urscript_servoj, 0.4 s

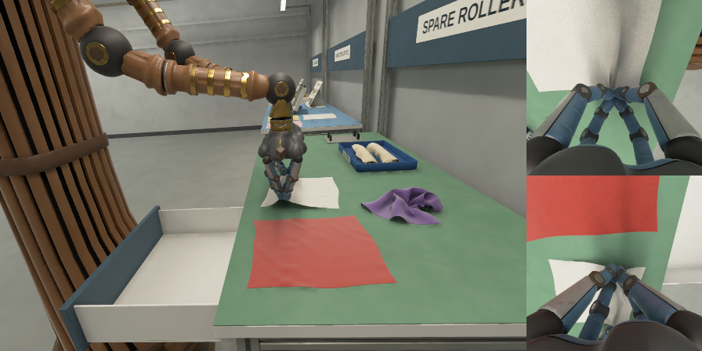R joints -28 20 24 62 -11 -80 -126, 655 -129 869, 0 -4 -100, -68 73 -3, 6, tips 0 -6 182, 6 7 182, 2 20 174, -8 5 183. L joints -1 23 -23 55 6 -77 64, 663 106 853, 0 5 -100, -73 -68 -4, 5, tips 0 14 176, 12 -1 175, 0 -11 174, -8 1 173. Torso joints 696. Base. Camera 661 -839 1186, -8 94 -34, 100 6 -7
servoj([-0.4885, 0.3445, 0.4220, 1.0810, -0.1846, -1.3977, -2.1989]) # right
rq_move(247) # right
set_thumb([0.000, -0.006, 0.182]) # right
set_index([0.006, 0.007, 0.182]) # right
set_middle([0.002, 0.020, 0.174]) # right
set_ring([-0.008, 0.005, 0.183]) # right
servoj([-0.0190, 0.3992, -0.3996, 0.9568, 0.1065, -1.3411, 1.1105]) # left
rq_move(248) # left
set_thumb([0.000, 0.014, 0.176]) # left
set_index([0.012, -0.001, 0.175]) # left
set_middle([0.000, -0.011, 0.174]) # left
set_ring([-0.008, 0.001, 0.173]) # left
set_torso([0.696])
set_base([0.000, 0.000, 0.0000])

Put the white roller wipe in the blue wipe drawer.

rq_move(255) # right
set_thumb([0.000, 0.012, 0.171]) # right
set_index([-0.019, 0.000, 0.168]) # right
set_middle([0.000, 0.013, 0.171]) # right
set_ring([0.020, 0.000, 0.167]) # right
servoj([-0.0128, 0.3877, -0.3979, 1.0080, 0.1005, -1.3824, 1.1099]) # left
rq_move(255) # left
set_thumb([0.000, 0.007, 0.172]) # left
set_index([0.001, 0.000, 0.168]) # left
set_middle([0.000, -0.001, 0.169]) # left
set_ring([-0.001, 0.000, 0.169]) # left
